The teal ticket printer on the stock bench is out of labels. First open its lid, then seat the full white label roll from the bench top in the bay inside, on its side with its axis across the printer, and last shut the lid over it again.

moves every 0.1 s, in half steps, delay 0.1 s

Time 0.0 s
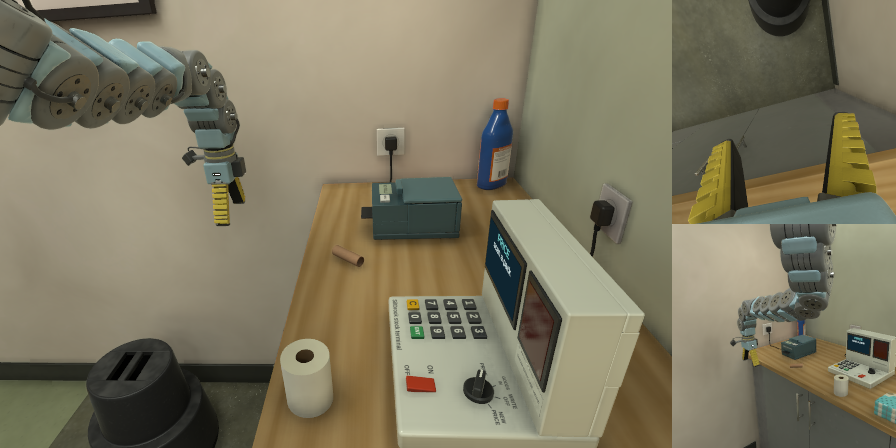C527 R434600462500600500507500600092e425518407

hold
R515498490
R537492473500500497500e514498475
R556490462498502494500e498508470
R558488461498502494500e491510474
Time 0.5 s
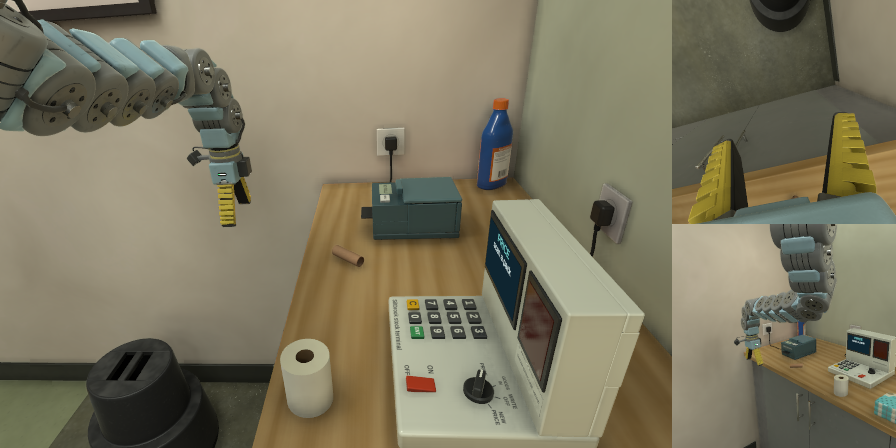C527 R438599459501600500507500600092e427518405

R560492460497502492500e490508475
R569490456497504490500e476514483
R569492448496504488500e471514484
R571492444498504487500e472512485
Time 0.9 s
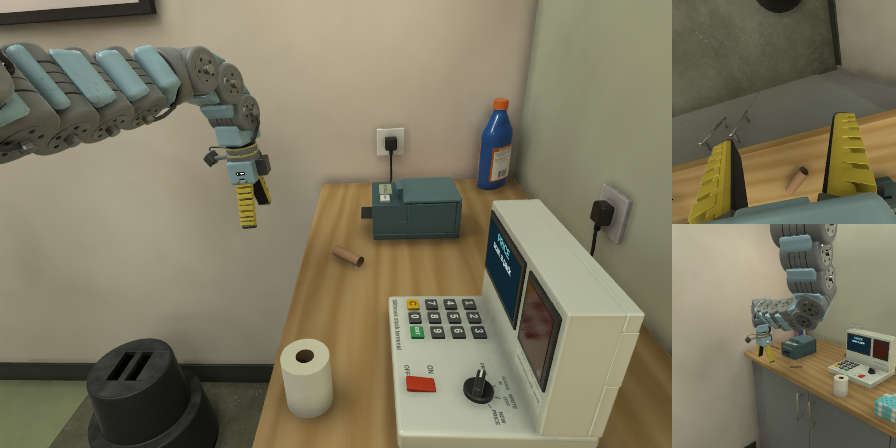C527 R453596448507600499510500600092e424521400

R572490446498504487500e481512491
R564492445495504486500e480518497
R568488444495504486500
R567488442497504485500
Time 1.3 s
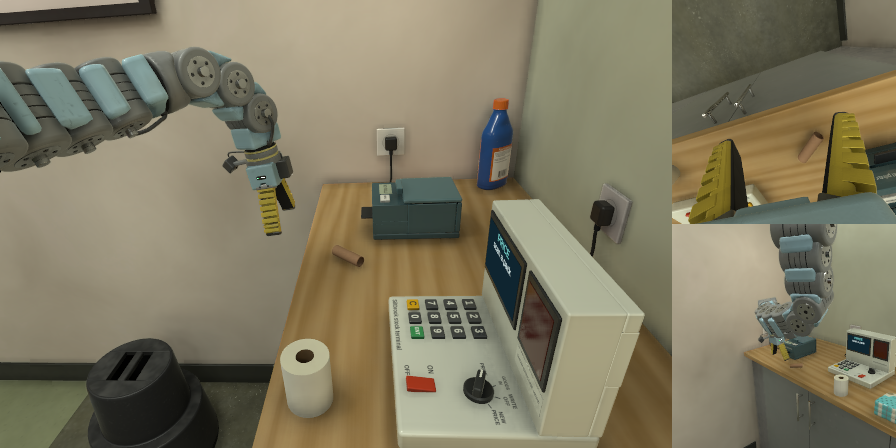C527 R468594436516599497513501599092e419524397

R571488437496504484500
R566486438497502485500
R564484442497502485500
R548488451496504488500
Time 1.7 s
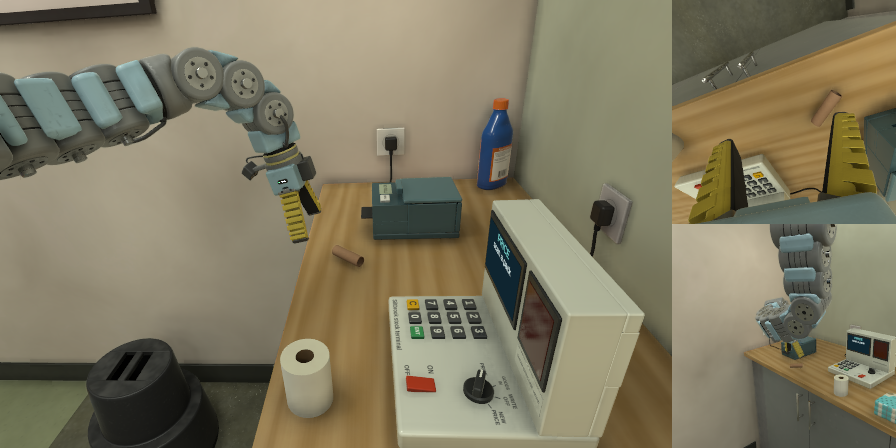C527 R482592424524597495515501599092e419525394

R524494475
Re502538496
hold
hold
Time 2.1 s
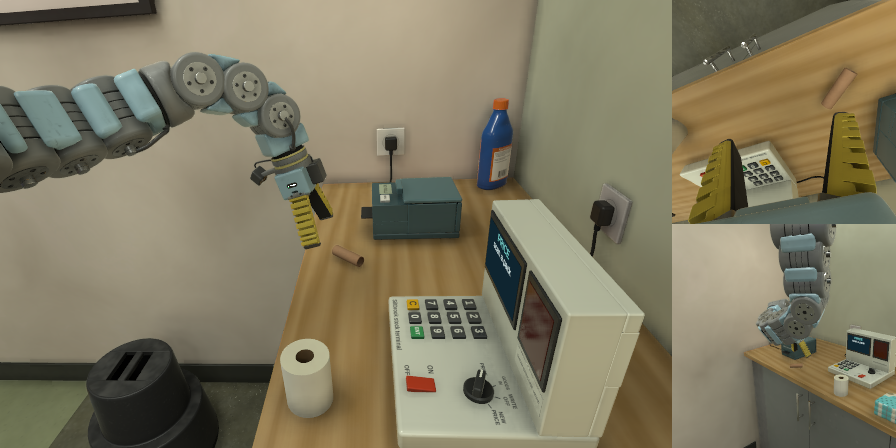C527 R488591417529596493517502599092e420529392

hold
hold
R500502500499500498500
hold
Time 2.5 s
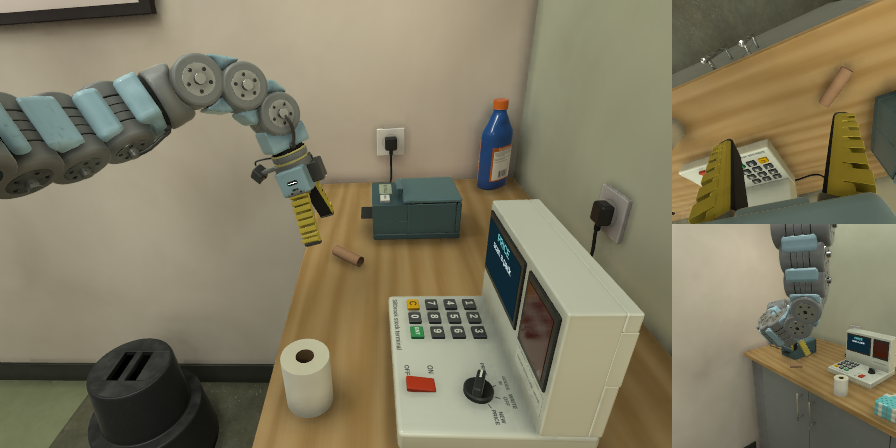C527 R488590417529595493517502599092e420531393

B500504502
B500514506
B500526511
R500498503 B500536515
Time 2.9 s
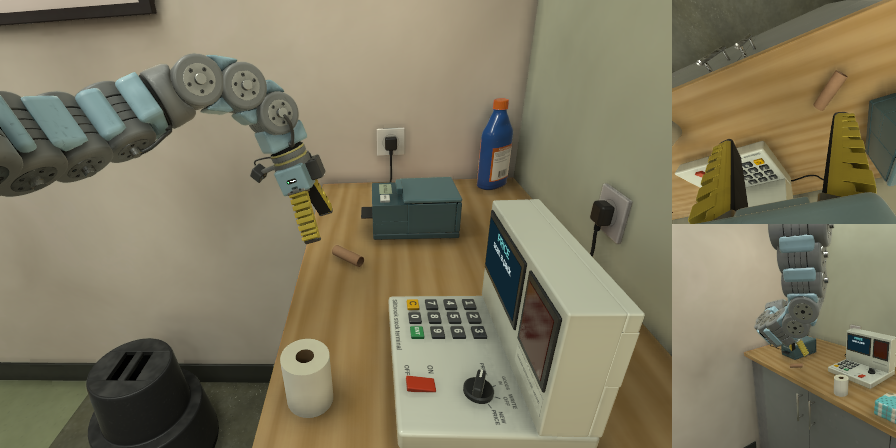C527 R488591420530595493516502599092e419531395

B501545519
B502553522
B502559525
B503563527
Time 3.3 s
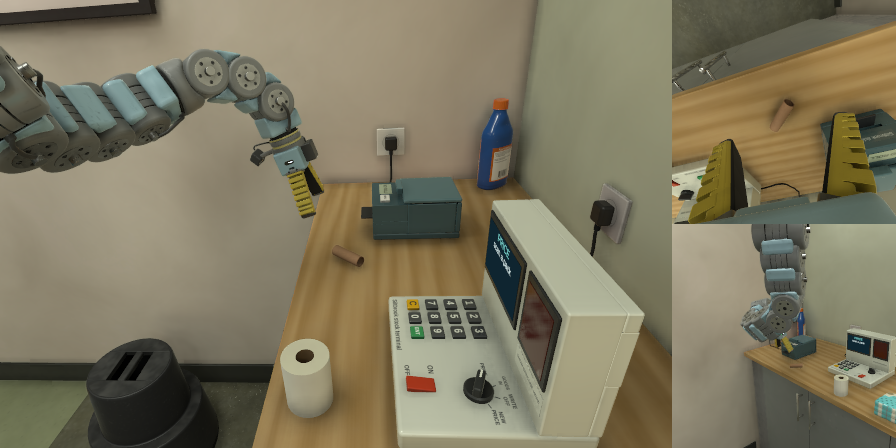C527 R482590451530595495509502600092e416531417

B505564527
B507563527
B508560526
B508556524
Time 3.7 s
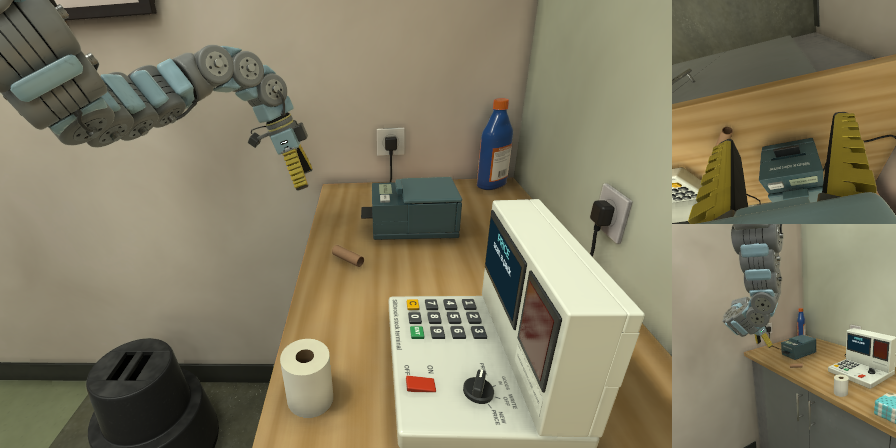C527 R475590489531595498501502600092e412531450

B508549521
B507541518
B506531514
B505521509
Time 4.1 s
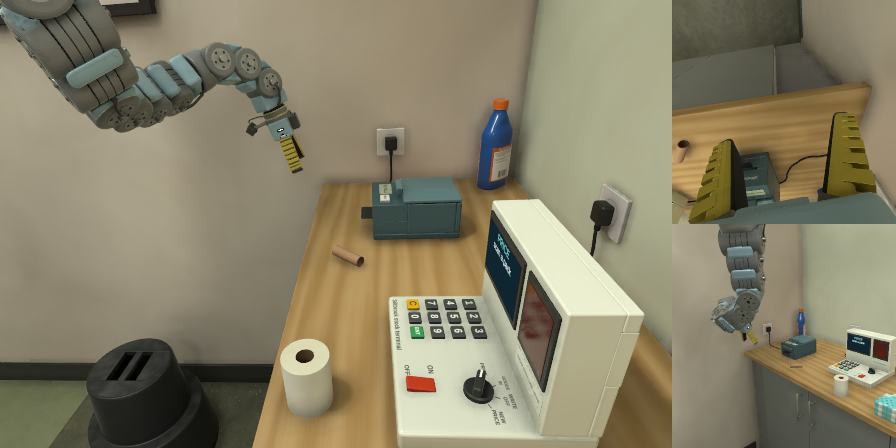C527 R468590516531595499495502600092e408531475

B502510504
hold
hold
hold
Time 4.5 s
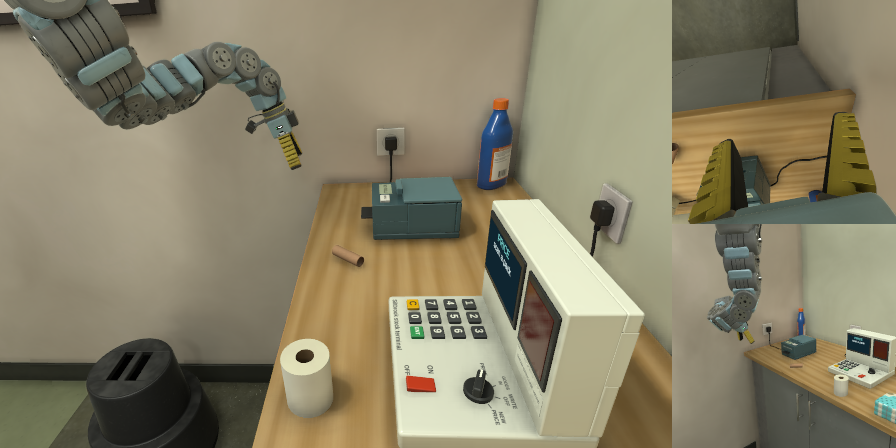C527 R467590521531595500494502600092e407531481

hold
R528494480500502496500
R559490459500504489500
R573488446500504485500
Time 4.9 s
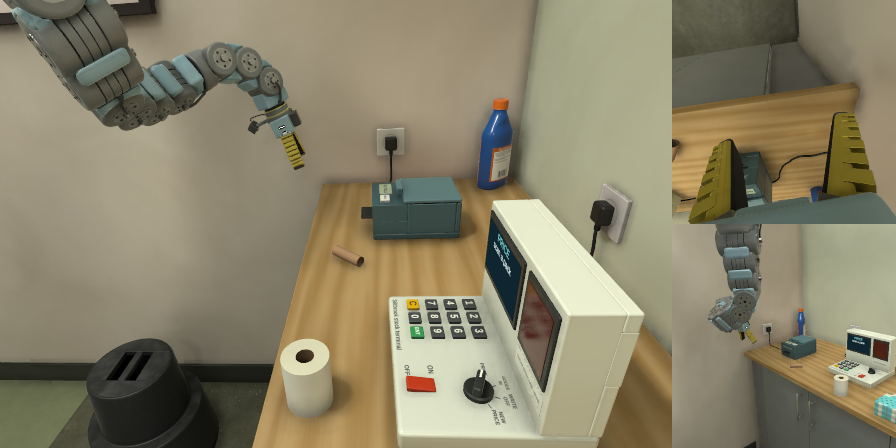C527 R472589518533594500495502600092e407531481

R575484445502504484500
R576482443502504484500
R574482439499504483500
R573482435499506483500
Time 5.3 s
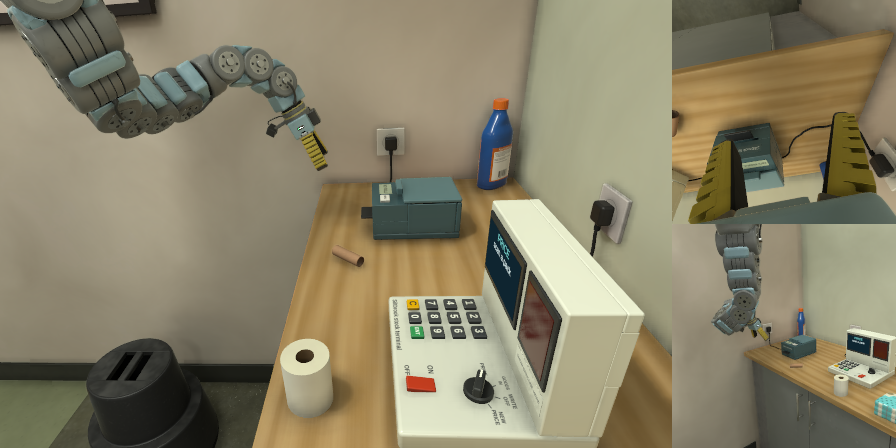C527 R486587507542591500497501600092e411535476

R571482436499506483500
R570484434499506481500
R568484433501506480500
R567484431501506480500
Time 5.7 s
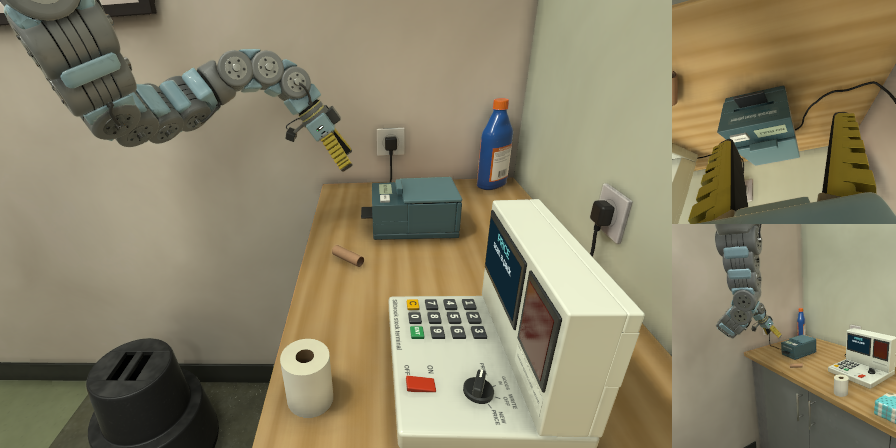C527 R504582491555584497502501600092e417539470

R566486434501506480500e519516473
R557494450501504482500
R546502464501504487500
R525502483
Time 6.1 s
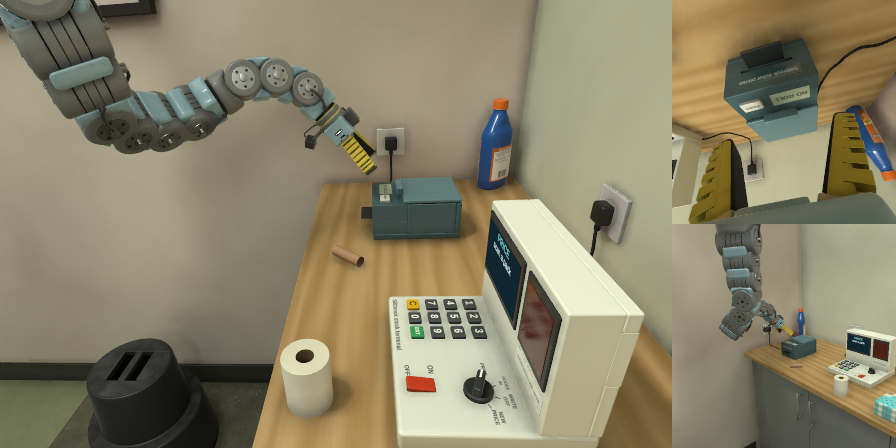C527 R518580478565576496506500600092e422542464

R507502497
R498502501499500498500
hold
hold
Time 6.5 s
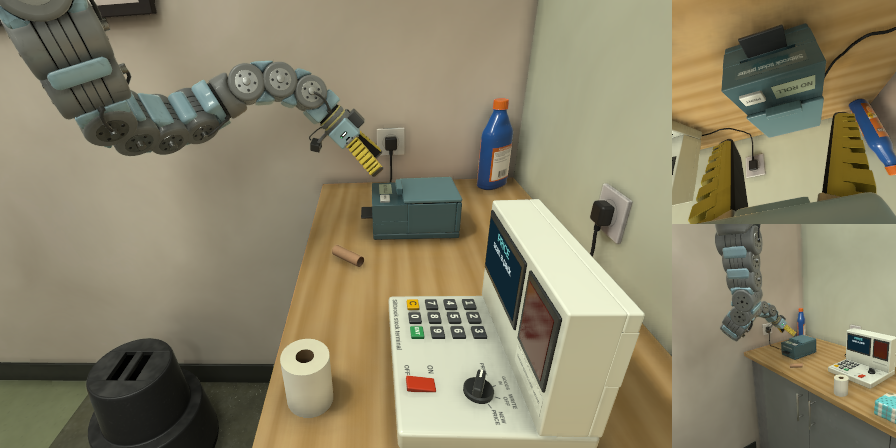C527 R520580476567574495507500600092e423544463

R515518500
R532538500
R542544496
R542542496
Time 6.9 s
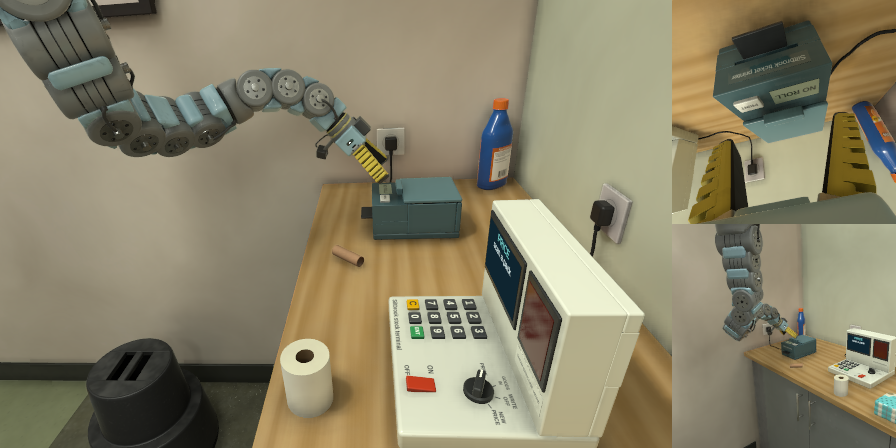C527 R524586476567574494508501600092e426546462

R534536499
R527526498
R519518499
R514512498
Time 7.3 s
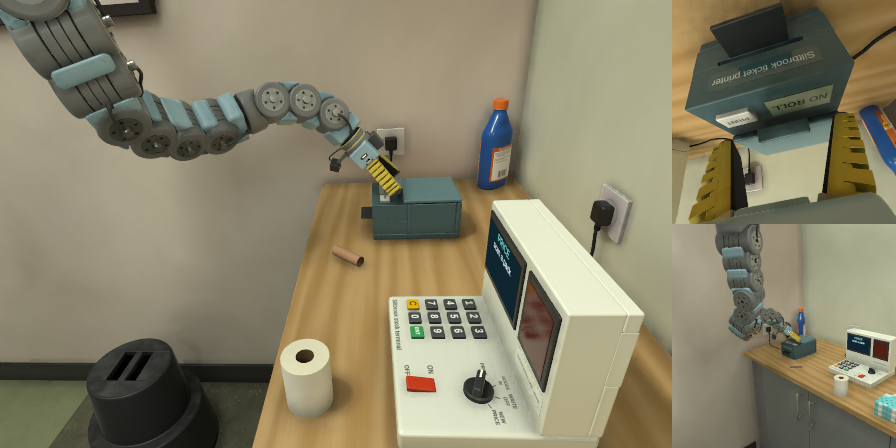C527 R531594476567574494508501600092e434549459

hold
R502502499
hold
R500500500501500502460
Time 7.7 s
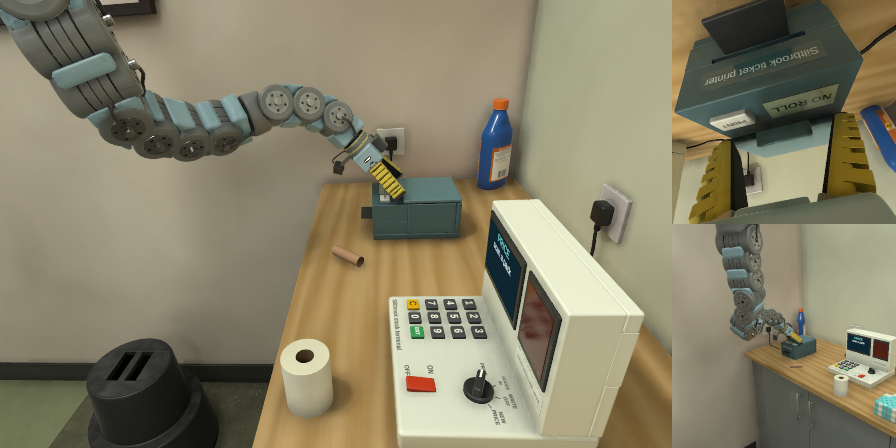C527 R533595476567574495507500600092e436550458

R498500501501500502460
R501500502500500500460
R500500500500500500460
R500500500500500500460
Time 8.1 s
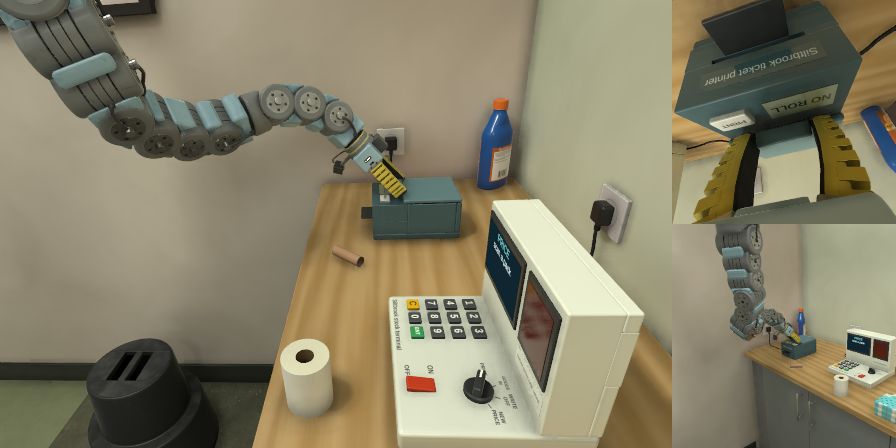C527 R533595476566575495508500600058e436549458

R500500500500500500490
R502500499500500500490
R502494499500500500490
R502486499
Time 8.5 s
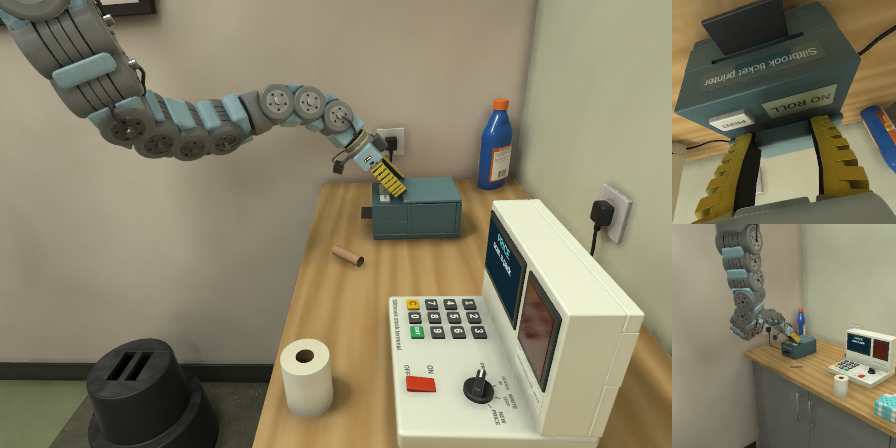C527 R533595476566575495508500600057e436549459

R504476500501500502500
R508468499
R513462499501500502500
R521450498500500504500
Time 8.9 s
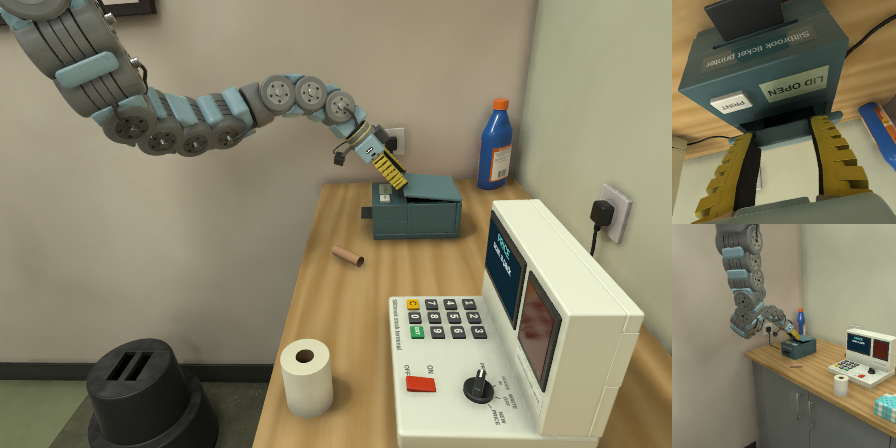C527 R533589476565576495507500600057e437547460

R533438497500500506500
R546436496501500508500
R560438495501500508500
R569446493501500508500
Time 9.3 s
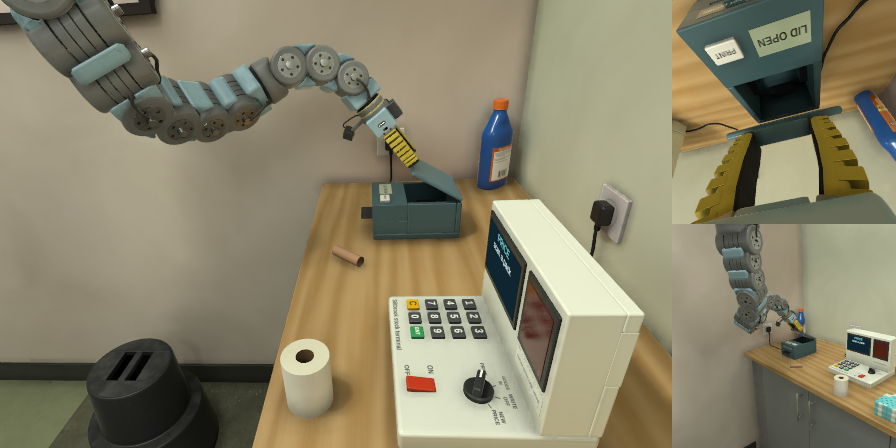C527 R539577475560580496507500600057e446538462

R579454493501500508500
R581468493501502508500
R588480492501500508490
R583494492502500510490
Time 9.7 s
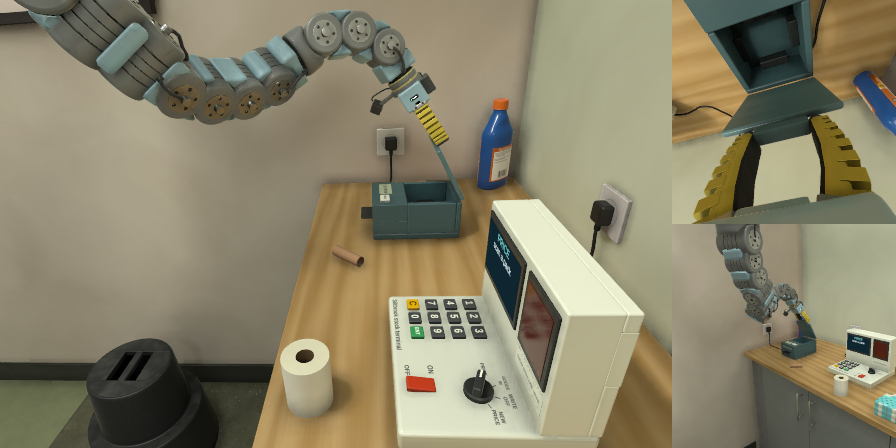C527 R554565474555583496507500600058e466527461

R572506492501500508490
R557514492500500506500
R541516494502500504500
R527516493502500504500
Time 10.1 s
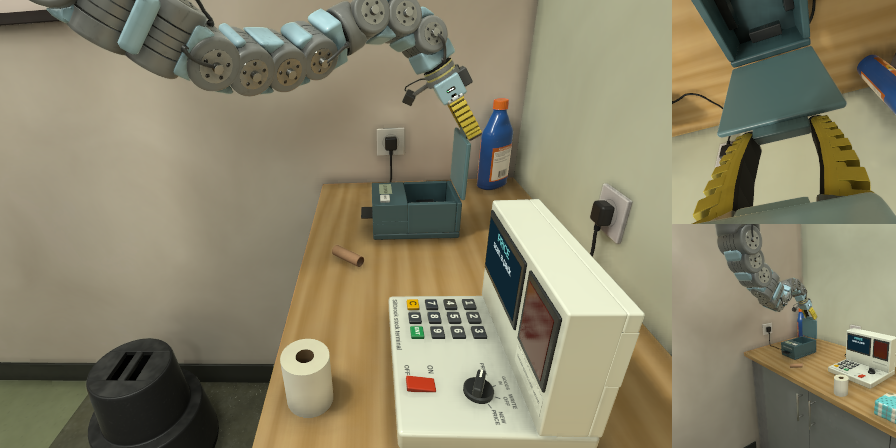C527 R572563473549587496507501600058e486516454

R513514495
hold
hold
R497502499
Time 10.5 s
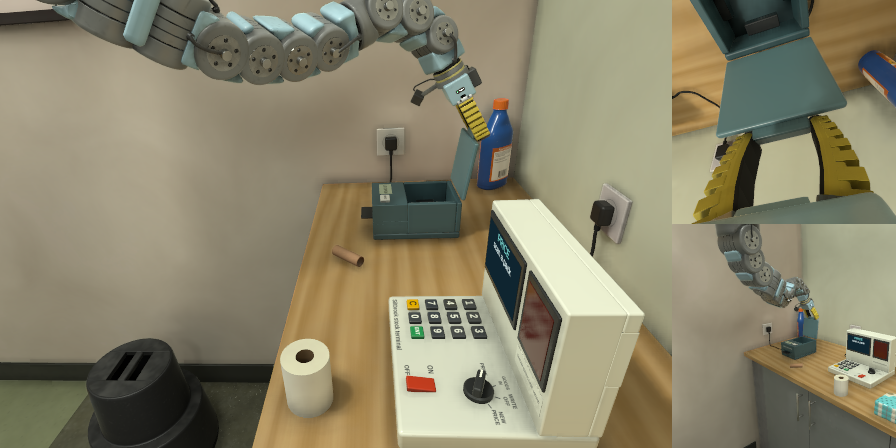C527 R575564473548587496507500600057e492512451

hold
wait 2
R500500500
hold
hold
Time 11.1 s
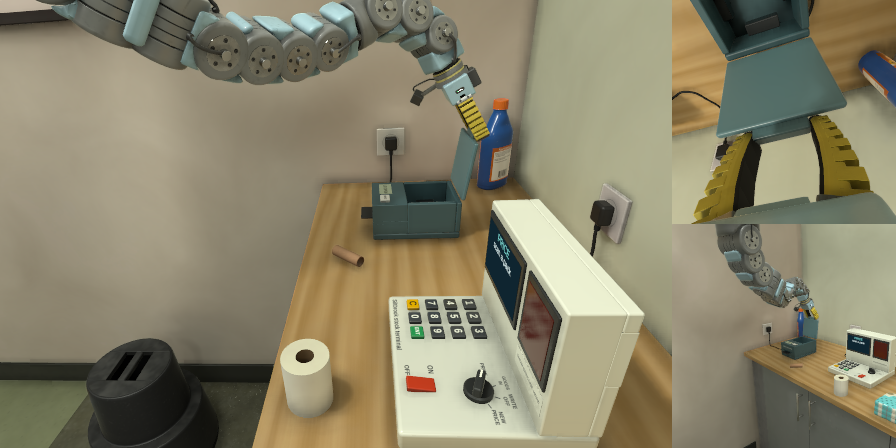C527 R575564473548587496507500600057e492512451

hold
R500500500500500500534
hold
hold
R499500498
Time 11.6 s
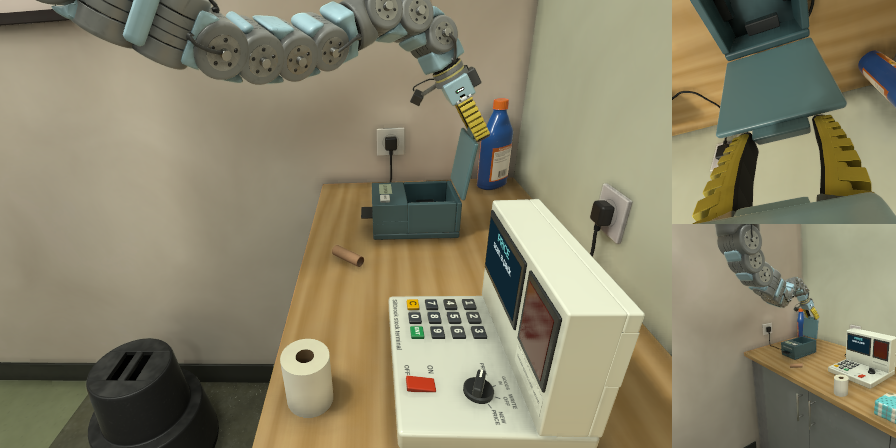C527 R575564473548588496507500600072e492512451

hold
R493492499
R482478499
R469478489498498505500
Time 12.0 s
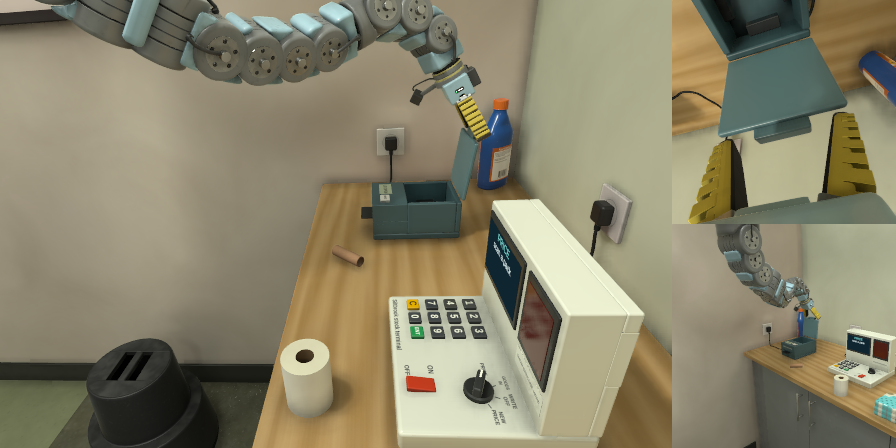C527 R575563473548587496507500600091e491512451

R461486473492492512500
R454504461486486519500
R451520453481484523500
R450534447480482525500
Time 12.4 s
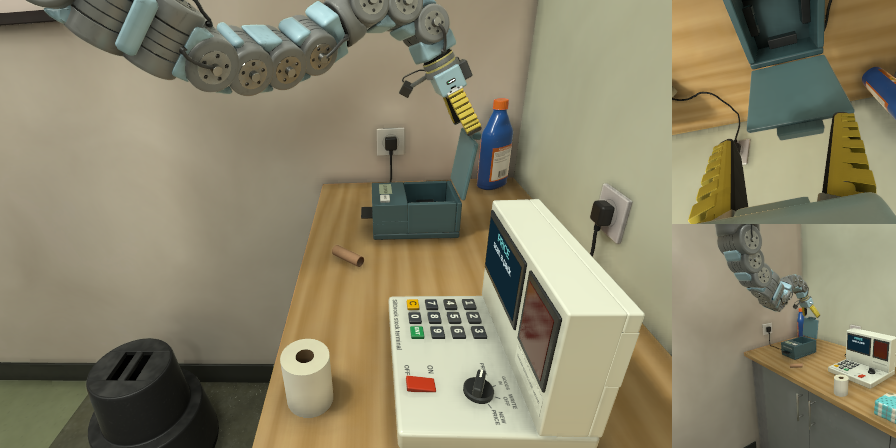C527 R566560468542591495501505600091e486514452

R447540446480482525500
R443540441478482526500
R444540443478482526500
R444540438478482526500
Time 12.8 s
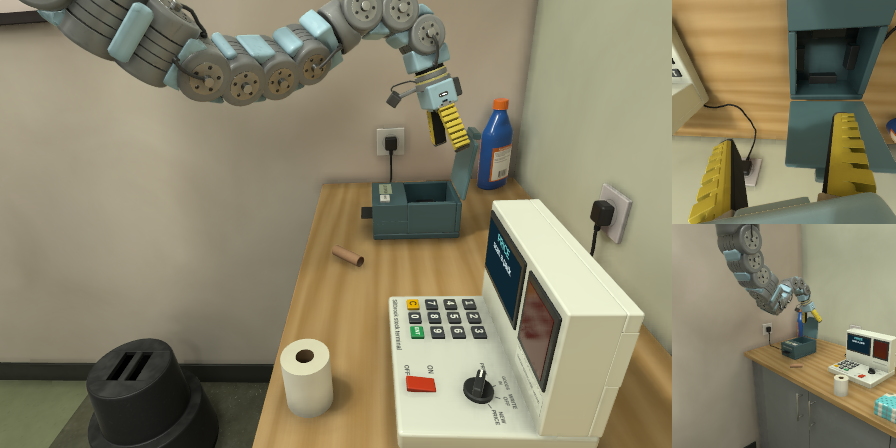C527 R555568456527595486485519597091e483518451

R444540438478482526500
R444538437479482528500
R443536435481482527500
R447536433480482525500
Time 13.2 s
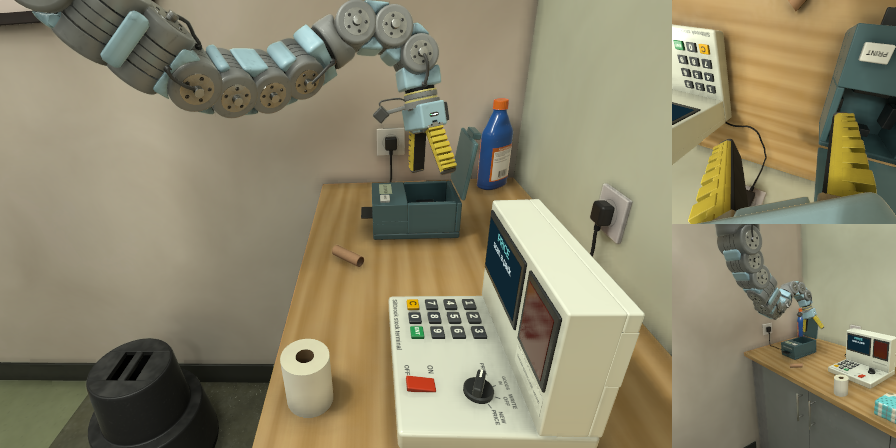C527 R543576442511596474467528590091e480524449

R445534434478482526500
R445532434478480526500
R445532434480480525500
R447530433480482525500
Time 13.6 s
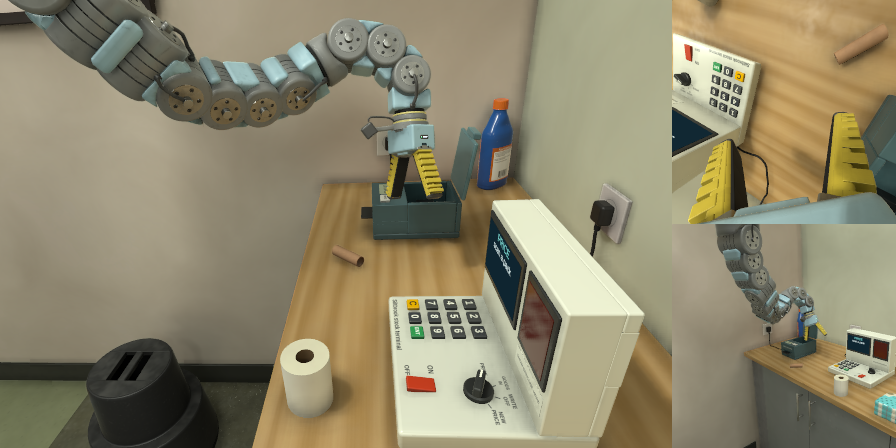C527 R531583427499592461449533579091e476530447

R448526433479482524500
R448526433479482524500e472502501
R447528433480482525500e474496500
R449520428479478528500e472510496
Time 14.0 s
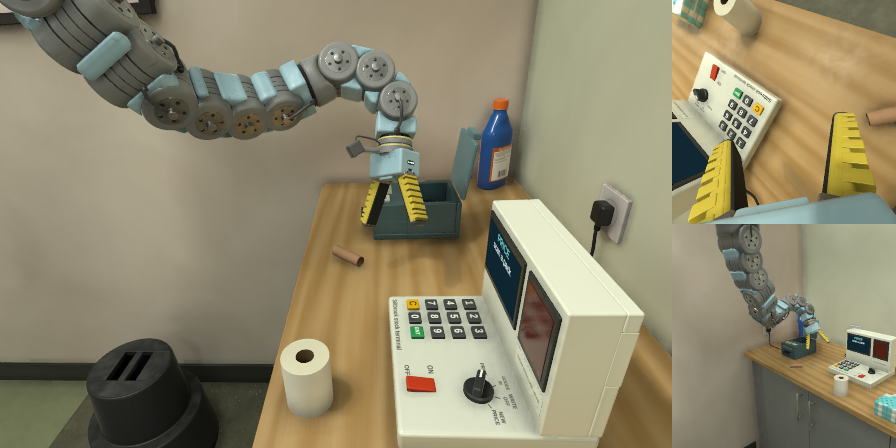C527 R519590413489584448433533567091e470535446

R448520433480480525500
R450520436481482523500
R452518435479482524500
R452518435479482524500
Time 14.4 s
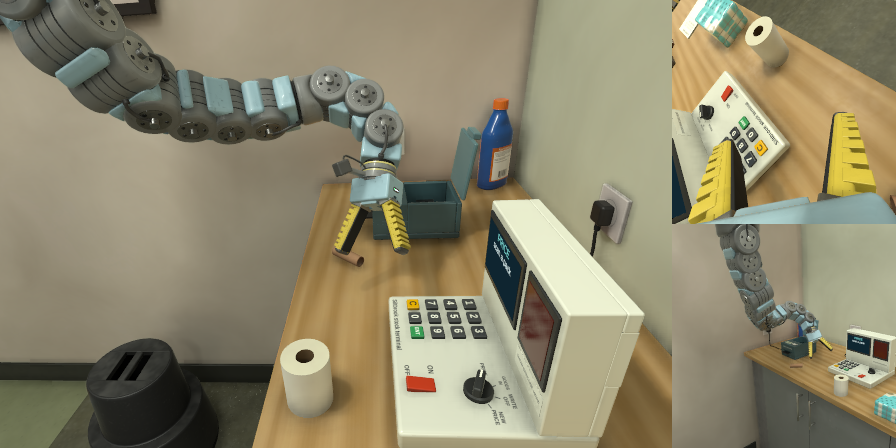C527 R509594400483574435419527553091e463541445

R453520439479482524500
R453518439479482524500
R457516442481480523500
R455520443481480523500
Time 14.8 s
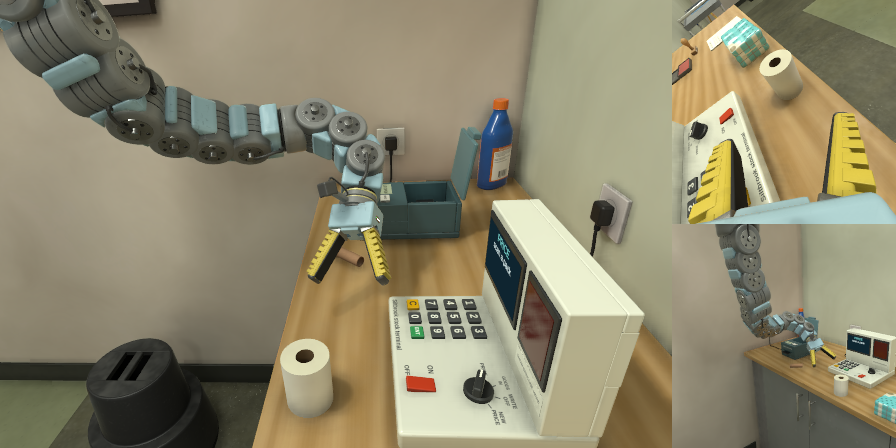C527 R498599384481558421408517535091e455551441

R455522443480482525500
R463522448482484520500
R472526458488488513500
R480522473493492509500
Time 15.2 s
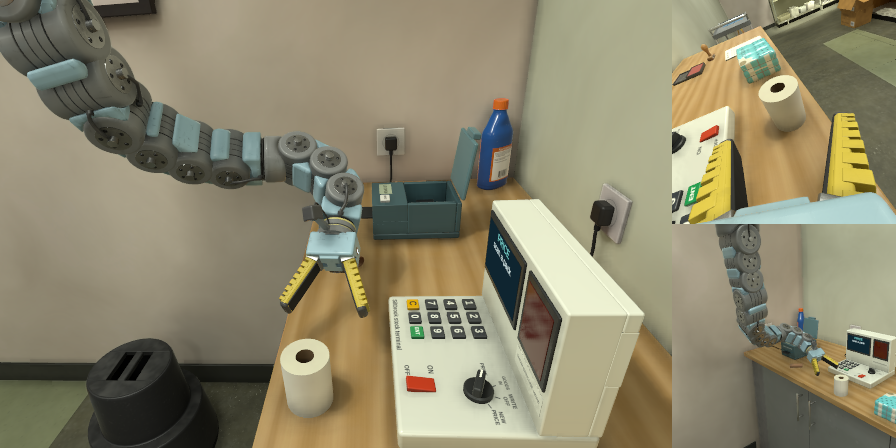C527 R488603371483543412402504521091e445561436

R494508490
hold
hold
R500502496
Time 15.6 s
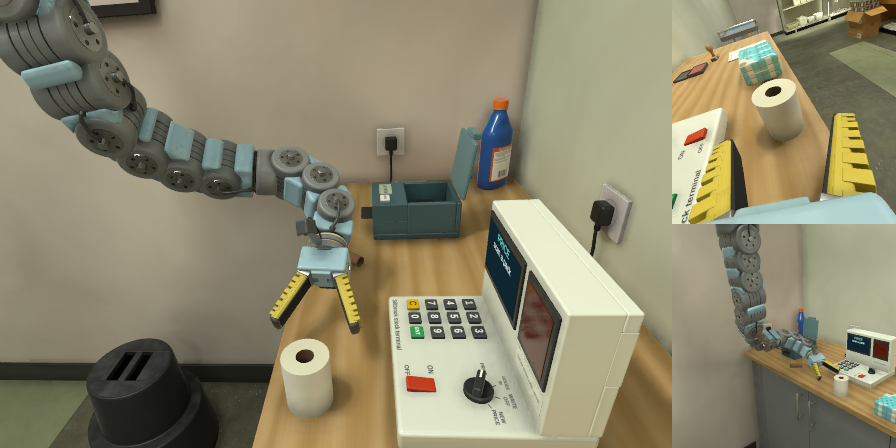C527 R486606368485540410401500517091e442564434

R499510477
R497518456e502508478
R494522444
R495524446501498502500
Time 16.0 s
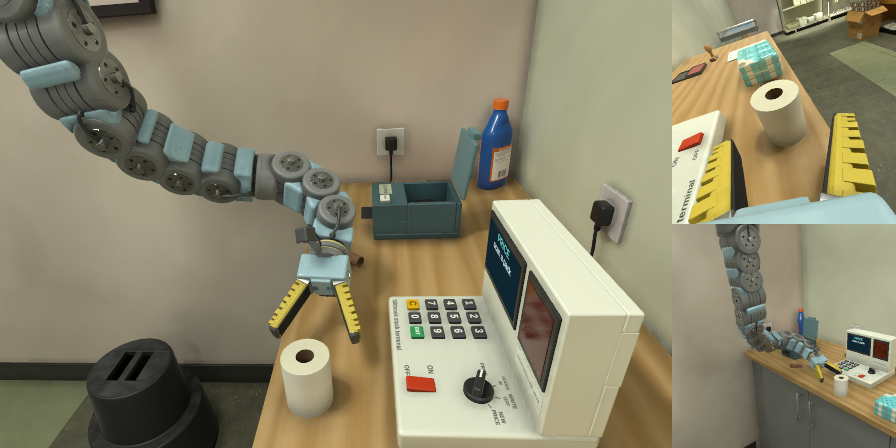C527 R486608363484540410402500517091e442565431

R495518452
R494514466
R496510476
R498508484
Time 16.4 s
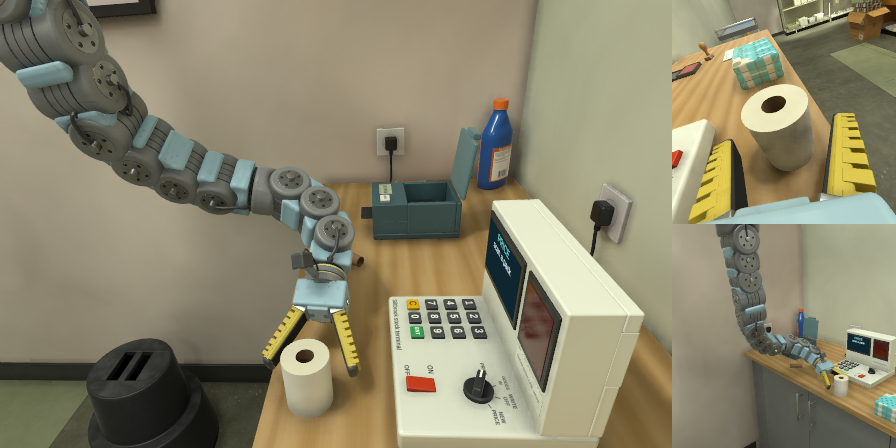C527 R485612353484539409401499517091e442568424

R501504491
hold
R500500500
R500500500500500500460
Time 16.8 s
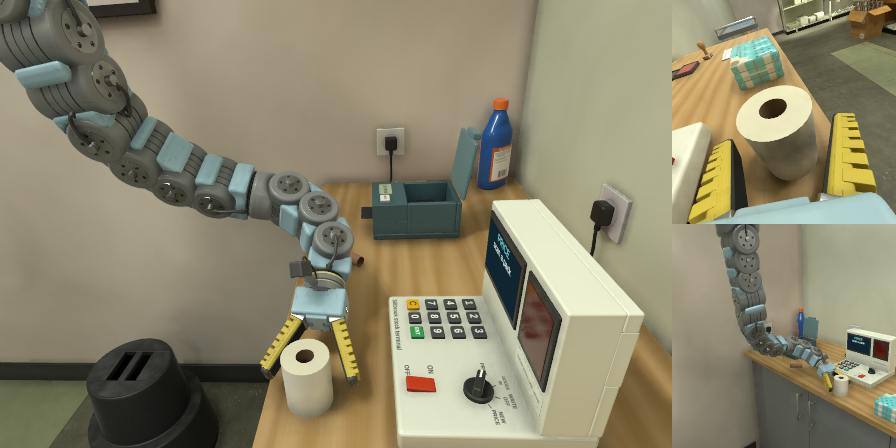C527 R484614350485540410401500517091e442569423

R500500500500500500460
R500500500499500498460
R500500500500500500460
R500500500500500500460
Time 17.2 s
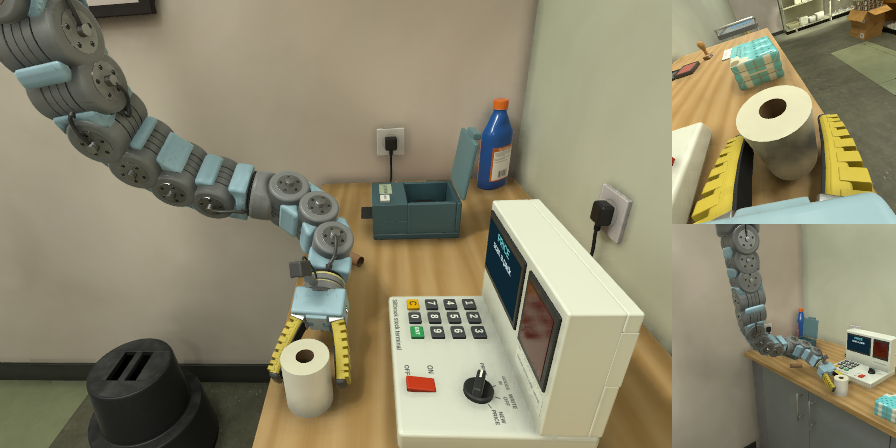C527 R484614350485540410401500517072e442569423

R500500500500500500490
R500500500500500500490
R500500500500500500490
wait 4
R500480500
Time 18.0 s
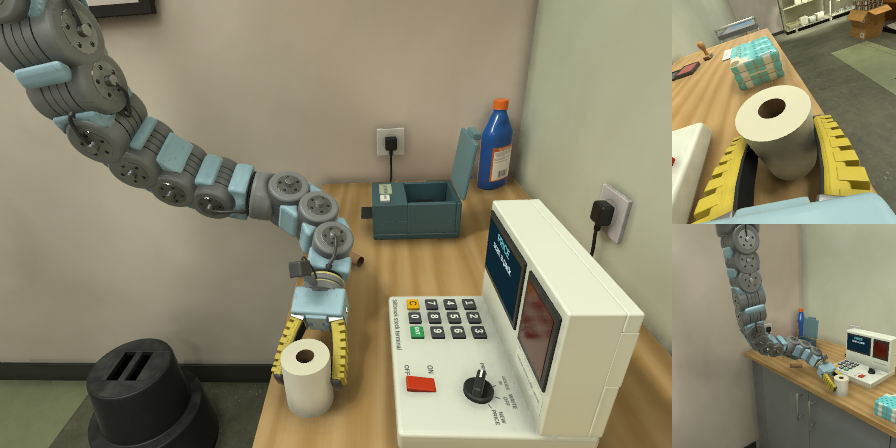C527 R484614350485540409401500517062e442569423

R503456501
R513436510502500499500
R527426519503500501500
R548432537513500499500e540452535
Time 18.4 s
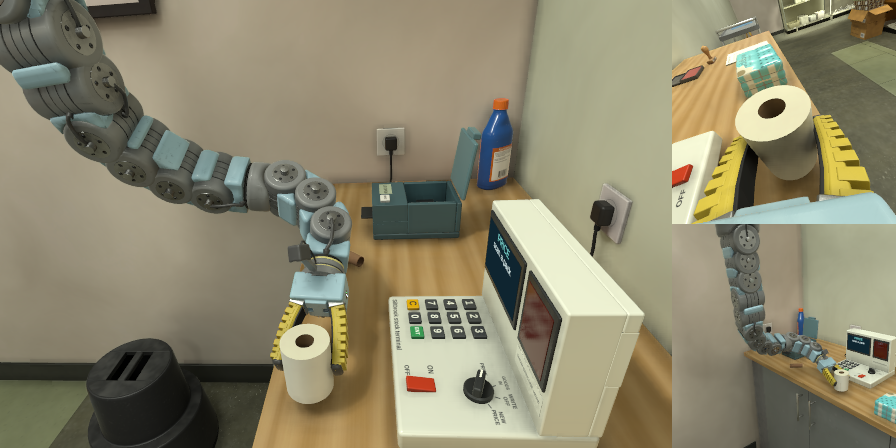C527 R485607350485541410401500516062e441566425

R561444555523500497500
R569456569529500497500
R570466575533498497500
R566476581535498496500
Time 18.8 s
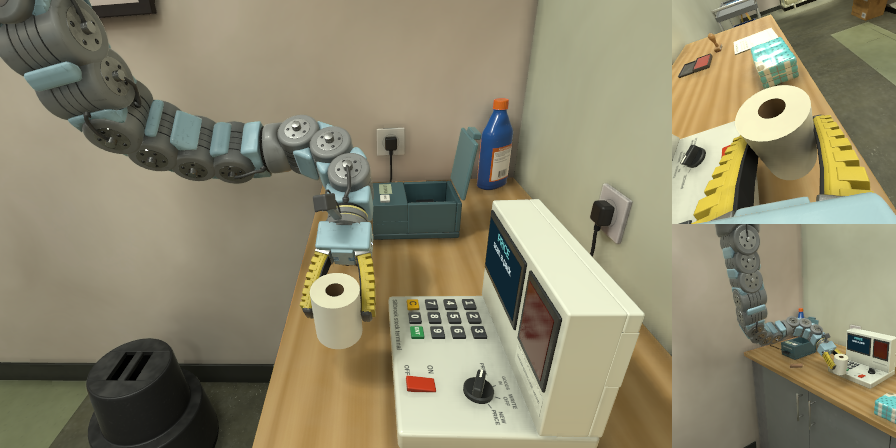C527 R498592362487555418401500516062e452554433

R565480584535498496500
R562482587535498496500
R556486589535498496500
R555488592535498496500
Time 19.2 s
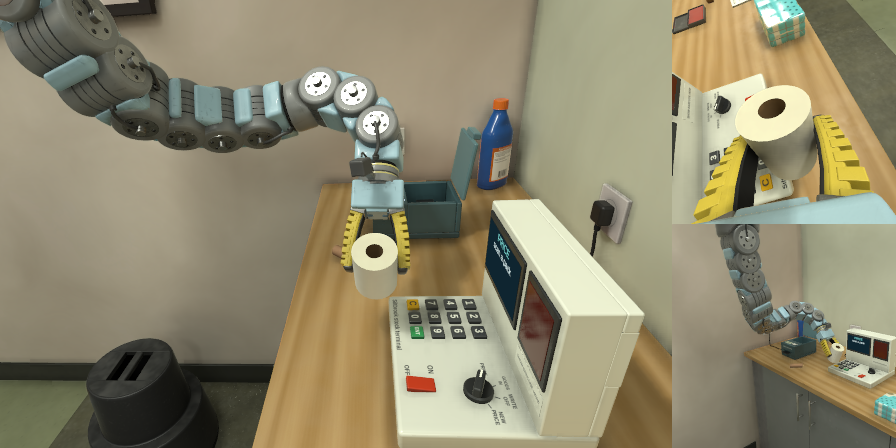C527 R512587380490575435401498514062e463540438

R553488593535500496500
R548490595535500496500
R547490599535498496500
R546492600535498496500
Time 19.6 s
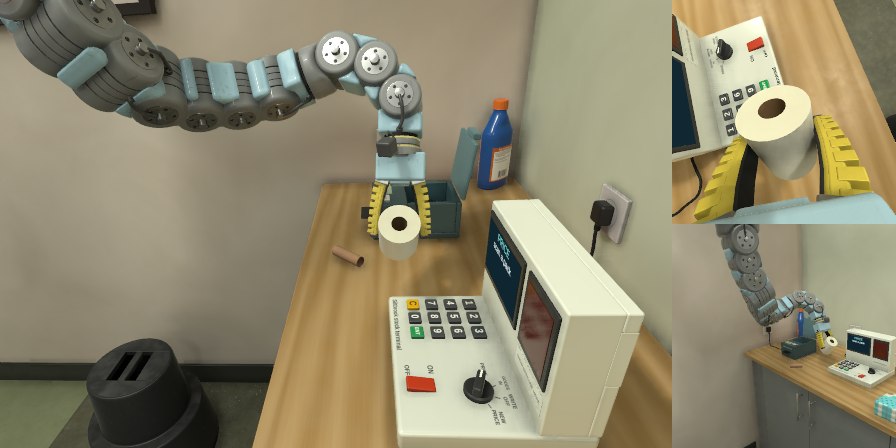C527 R522585398492588453401498513062e472528440

R541494600535498496500
R539494601535500496500
R535494602535500496500
R534494603535498496500e524488486
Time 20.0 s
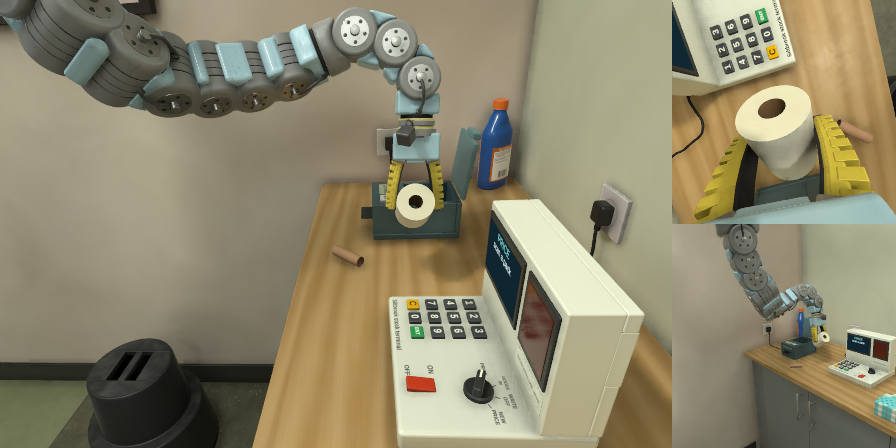C527 R533583423496598479401498510062e479520438

R532496604533498497500e527496487
R533496606533500495500e525492483
R530500604535500496500
R530502604537498496500
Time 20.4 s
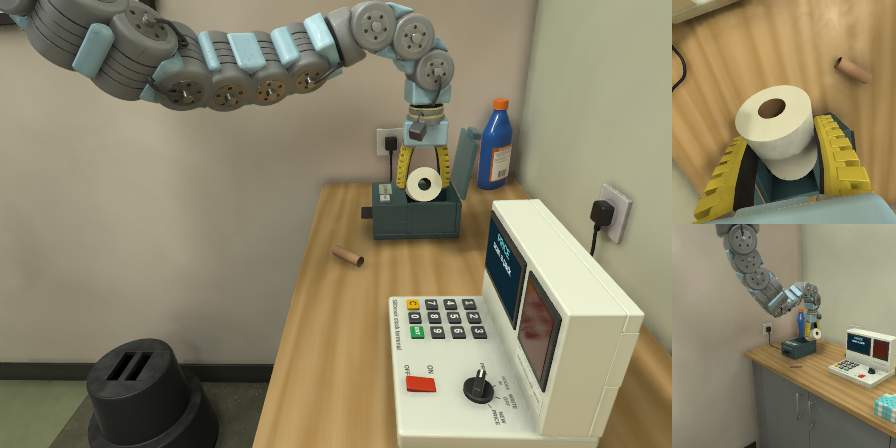C527 R540581446499600503400498509062e485517434

R530504600537498496500
R527512597537500496500
R528518584533500495500
R518528553524500496500e529504477
